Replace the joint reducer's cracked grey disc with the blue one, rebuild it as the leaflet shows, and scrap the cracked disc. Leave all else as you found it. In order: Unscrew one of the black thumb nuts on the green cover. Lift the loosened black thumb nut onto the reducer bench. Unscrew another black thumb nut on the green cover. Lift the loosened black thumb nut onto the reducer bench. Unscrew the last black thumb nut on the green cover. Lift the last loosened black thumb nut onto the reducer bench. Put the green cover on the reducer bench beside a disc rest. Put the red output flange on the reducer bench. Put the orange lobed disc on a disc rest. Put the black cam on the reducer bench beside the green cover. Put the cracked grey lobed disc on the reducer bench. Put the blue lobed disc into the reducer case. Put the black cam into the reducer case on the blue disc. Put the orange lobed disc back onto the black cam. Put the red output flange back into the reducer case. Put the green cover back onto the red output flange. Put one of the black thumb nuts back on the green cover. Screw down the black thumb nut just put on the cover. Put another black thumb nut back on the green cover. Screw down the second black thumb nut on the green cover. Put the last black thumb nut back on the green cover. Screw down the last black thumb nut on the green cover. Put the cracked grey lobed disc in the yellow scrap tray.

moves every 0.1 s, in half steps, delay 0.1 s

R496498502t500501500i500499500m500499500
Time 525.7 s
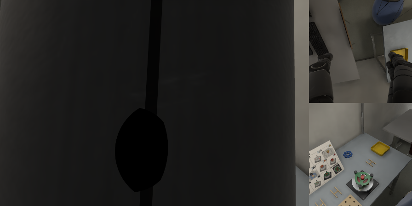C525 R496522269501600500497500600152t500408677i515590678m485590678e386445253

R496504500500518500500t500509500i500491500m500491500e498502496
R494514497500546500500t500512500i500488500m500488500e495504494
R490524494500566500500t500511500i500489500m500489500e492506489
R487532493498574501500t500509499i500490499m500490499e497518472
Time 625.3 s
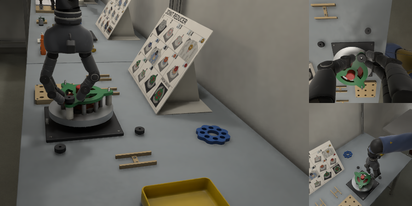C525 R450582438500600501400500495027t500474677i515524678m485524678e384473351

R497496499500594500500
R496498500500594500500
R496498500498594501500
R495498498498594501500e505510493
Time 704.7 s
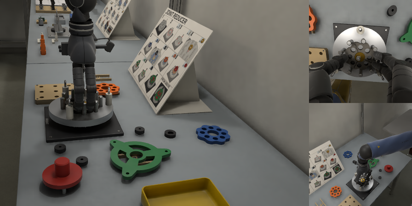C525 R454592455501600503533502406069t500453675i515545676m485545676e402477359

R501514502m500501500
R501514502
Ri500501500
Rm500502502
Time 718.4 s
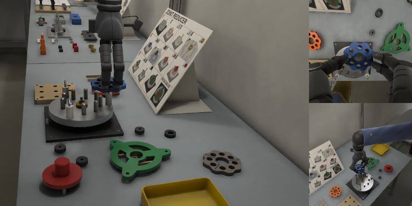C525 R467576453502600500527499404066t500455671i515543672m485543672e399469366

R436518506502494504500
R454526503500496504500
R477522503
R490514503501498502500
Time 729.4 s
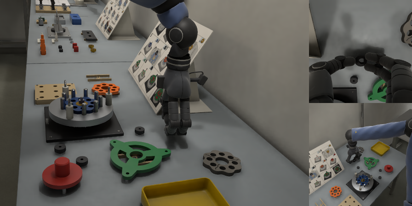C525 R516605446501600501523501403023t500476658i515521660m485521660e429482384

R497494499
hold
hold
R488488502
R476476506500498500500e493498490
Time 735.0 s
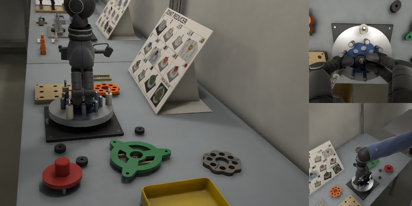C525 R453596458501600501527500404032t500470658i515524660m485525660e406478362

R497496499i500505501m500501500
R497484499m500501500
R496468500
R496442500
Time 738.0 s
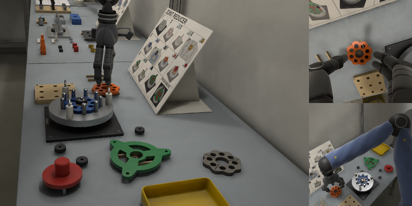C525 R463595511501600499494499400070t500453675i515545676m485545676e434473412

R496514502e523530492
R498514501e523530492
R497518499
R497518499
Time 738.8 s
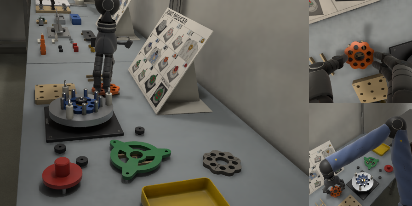C525 R463602512501600499494499400070t500453675i515545676m485545676e440479411

R497502499
hold
hold
R497508499t500503495i500496494m500496494
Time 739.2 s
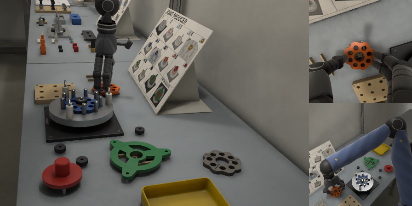C525 R463602512501600499494499400069t500453675i515545676m485545676e440479411

R497512499t500505493i500495493m500495493
R497512499t500505493i500495493m500495493
R498506501t500507493i500499501m500499501
R498496501t500507498i500496500m500496500
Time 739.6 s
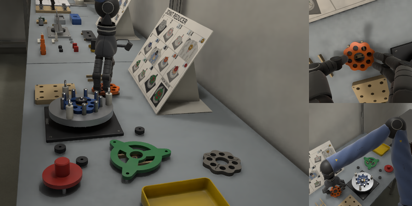C525 R463604511501600499494499400067t500455667i515544670m485544670e440480411

R498488501t500509502i500492500m500492500
R497484499t500512502i500487497m500486497
R496478500t500515499i500486497m500486497
R496470500t500517496
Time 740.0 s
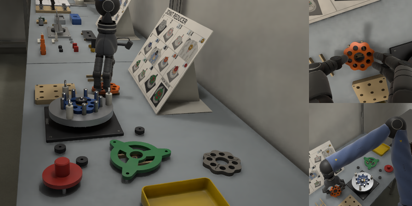C525 R463601511501600499494499400067t500454671i515543671m485543671e439479411

R498466501i500489497
R498476501
hold
R498496501
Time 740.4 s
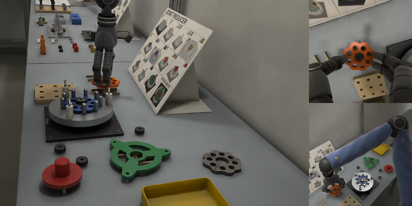C525 R463597511501600499494499400066t500454671i515543671m485543671e437477411

hold
R496494500500504500500e507512492
R494484492500526500500
R495474482500552500500
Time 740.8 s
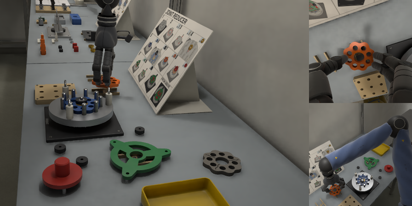C525 R462596511500600499485499401066t500454671i515543671m485543671e437477409

R493460474500568500500
R491452466500576500500e489506456
R492446463499580498500e488506455
R492448463497584499500e486504460
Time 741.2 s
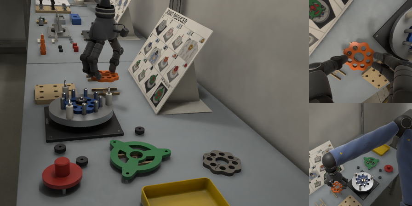C525 R461587504500600500435500424066t500454671i515543671m485543671e434478400

R490452460498590501500e485508458
R489456456498592501500e487512453
R490464451497592499500e488516450
R487474446497594499500e487522446
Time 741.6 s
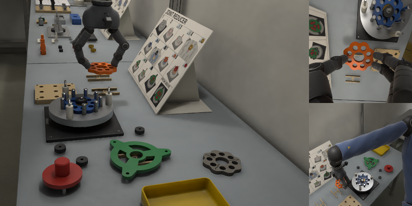C525 R460578494500600500401500484066t500454671i515543671m485543671e430480389

R486484442497594499500e488528443
R486490439497594499500
R486494439498594501500e479522443
R486496439498592501500e470512446
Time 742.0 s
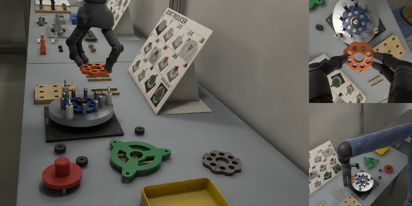C525 R457576480500600501416499553066t500454671i515543671m485543671e426486376

R486498439497590499500e462504450
R486500439497586499500e460504449
R487502441497580499500e462508450
R488508443497576499500e463506454
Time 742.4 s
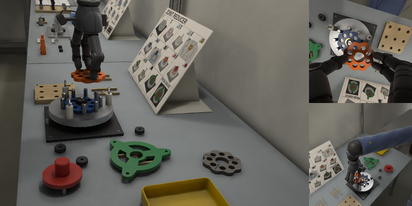C525 R455577467500600501467499594066t500454671i515543671m485543671e418487364

R488518452497570499500e457492466
R490524463498560501500e453474479
R492520480498534501500e466474491
R495512494499510498500e481484499
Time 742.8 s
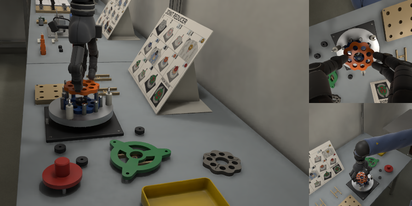C525 R453582458499600500508500600066t500454671i515543671m485543671e409482360

R497506499e489488501
R497502499e490488503
Re494494501
hold
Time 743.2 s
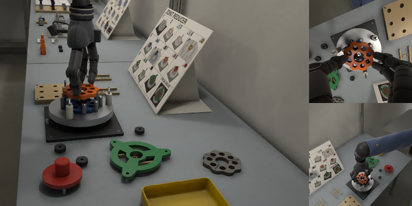C525 R453583458500600500509500600066t500454671i515543671m485543671e406479361

R498496501
hold
hold
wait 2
R496500502e498496501
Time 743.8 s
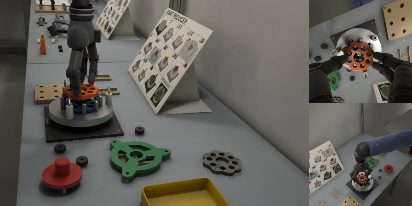C525 R453583458500600500508500600066t500454671i515543671m485543671e406479361

R496504502e492488506
R499508503e492488506
R498512501e496492505
R498512501
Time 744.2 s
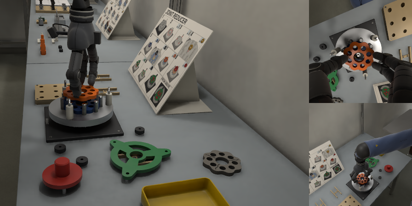C525 R454585459500600500508500600066t500454671i515543671m485543671e404475363

R497510499
R497508499
R496508502
R496508502
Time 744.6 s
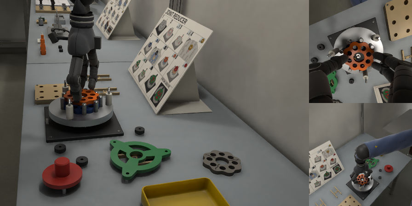C525 R454588458500600500508500600066t500454671i515543671m485543671e406477363

R498506501
R498506501
R498504501
R497502499
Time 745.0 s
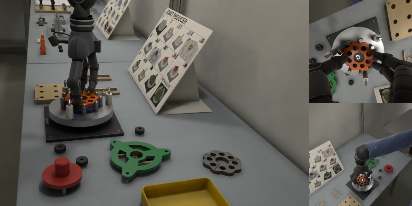C525 R454591459500600500508500600066t500454671i515543671m485543671e407477363

Rt500518495i500489499m500489498
hold
hold
hold
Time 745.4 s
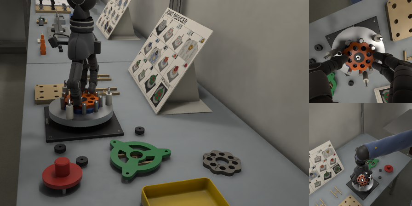C525 R454591458500600500508500600066t500455671i515543672m485543671e407478362

R496494502t500513496i500492498m500491498
R496490502t500504499i500497499m500497499
R498488501t500499501i500501501m500501501
R498486501t500497504i500502504m500502504
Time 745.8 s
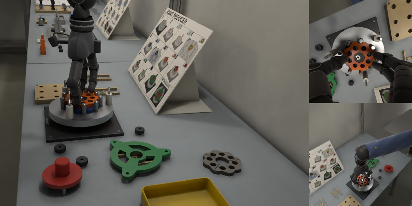C525 R454590458500600500508500600067t500455671i515543672m485544671e406477363

R498482501t500496506i500504506m500502505
R496478502t500496505i500504505m500504505
R496484502i500503503m500503504
R498492501t500499501
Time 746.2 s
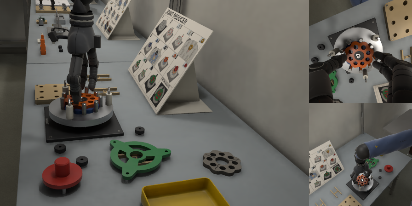C525 R453587459500600500508500600076t500450676i515548678m485548677e405476363

Ri500500501m500500501
Rt500501500i500499500m500499500
R496496500
R496484500
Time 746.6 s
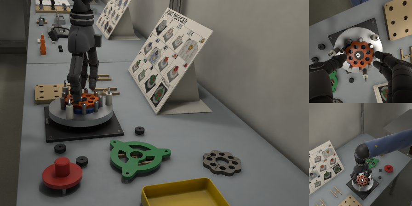C525 R454586458500600500508500600076t500450677i515548678m485548678e404476363

R497470499t500504497i500496496m500496496e484488499
R499458485500498500500t500509490i500488484m500488484e454464503
R498452462500496500500t500512485i500487483m500487483e438462494
R502462434500492500500t500512485i500489487m500489487
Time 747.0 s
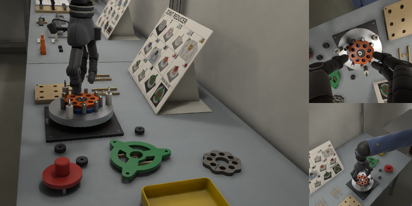C525 R454578454500600500507500600055t500459668i515536665m485537666e395469362

R505482410500488500500t500509491i500497495m500497495e447514446
R506494400500486500500t500505496i500497499m500497498e429494463
R504496399497486499500i500499499m500499499e424486472
R500496401497484499500t500496507i500496499m500496499e438502467
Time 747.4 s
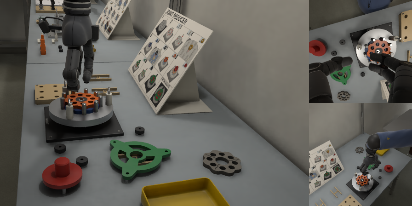C525 R455576433500600501497499600041t500468658i515532660m485532660e380469353

R504502399497484499500t500493506i500498500m500498500e448514462
R506510400497484499500t500496500i500499500m500499500e456516464
R505516401497484499500t500504494i500497499m500497499e459516469
R504524403497484499500t500504495i500500501m500499500e463516472
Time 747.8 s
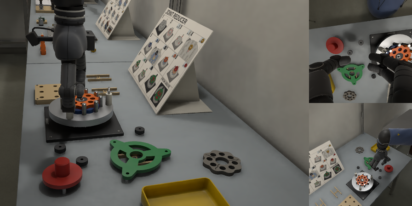C525 R457579411500600501484499599043t500464661i515529660m485530660e369473344

R502528409497486499500t500504498i500501500e467514476
R502528418497486499500i500501500
R501526429497486499500t500502500m500501500
R503526444497488499500
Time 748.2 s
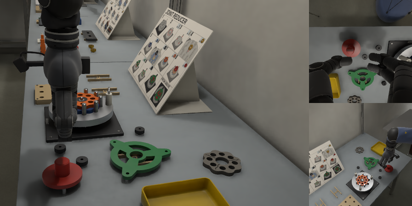C525 R458586393500600502473498596039t500468659i515530660m485529660e362476339

R501524459496490497500
R500518478
R498510492
R497506499
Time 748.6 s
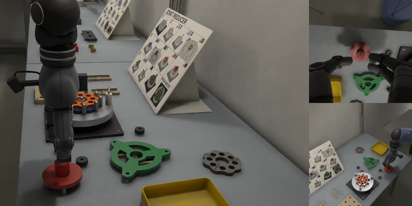C525 R458590387501600501469500595039t500469659i515529660m485530660e361478338

R498504501500500500500
hold
hold
R496496502
hold
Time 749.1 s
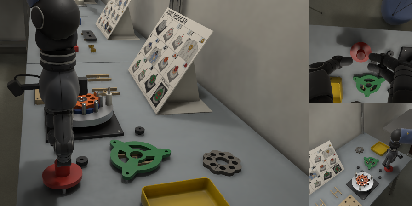C525 R458591387501600501469500595039t500469659i515529660m485530660e361478338

hold
hold
R498504501
R496512502
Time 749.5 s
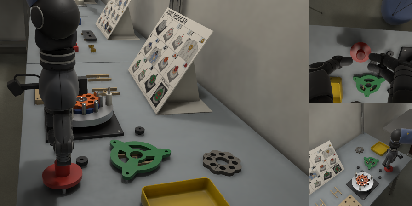C525 R458592387501600501469500595039t500469659i515529660m485530660e361478337

R496524500
R497534499
R498532501
R499524503
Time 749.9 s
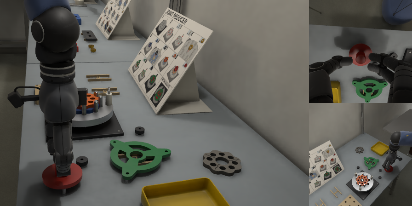C525 R458599387500600501469499595039t500469659i515529660m485530660e364482336

R498516501
R498510501
R498506501
R498502501
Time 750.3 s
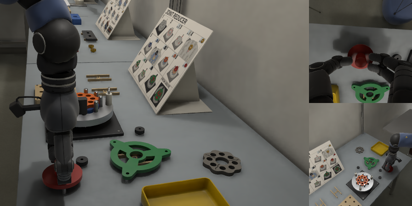C525 R458602387500600501469500595039t500469659i515529660m485530660e365483335

R498500501
hold
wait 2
Rt500505500i500495500m500495500
hold
